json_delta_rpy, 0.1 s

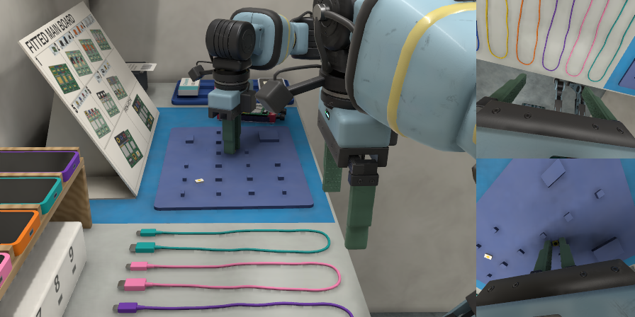R 514 -236 20, -1 -1 -100, -42 -91 1, 16. L 404 226 142, 0 0 -100, 0 -100 0, 110. Base. Camera 537 722 426, -3 -91 -41, -100 4 0

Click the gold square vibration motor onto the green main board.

{"right": {"position": {"x": -0.3, "y": 0.4, "z": -0.1}, "grip": 0.12}}
